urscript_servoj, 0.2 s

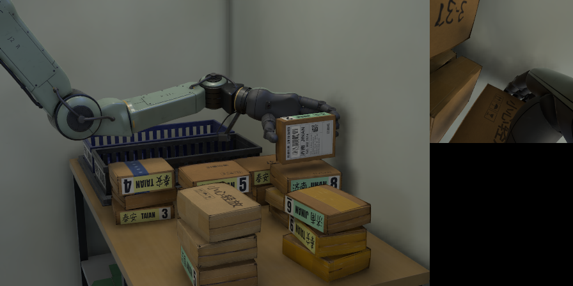R joints 1 27 72 -74 -61 -9, 738 -241 190, -11 -97 -21, 99 -12 0, 115, tips 20 -19 144, 27 132 145, 5 130 148, -16 130 143. Torso joints 624. Base. Camera -23 -1221 521, 46 84 -27, 88 -48 -1
servoj([0.0139, 0.4724, 1.2556, -1.2878, -1.0637, -0.1490])
rq_move(0)
set_thumb([0.020, -0.019, 0.144])
set_index([0.027, 0.132, 0.145])
set_middle([0.005, 0.130, 0.148])
set_ring([-0.016, 0.130, 0.143])
set_torso([0.624])
set_base([0.000, 0.000, 0.0000])

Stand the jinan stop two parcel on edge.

servoj([0.0141, 0.4724, 1.2443, -1.2924, -1.0608, -0.1382])
set_thumb([0.016, -0.013, 0.144])
set_index([0.027, 0.124, 0.147])
set_middle([0.006, 0.123, 0.149])
set_ring([-0.016, 0.125, 0.145])
set_base([0.000, 0.000, -0.0004])
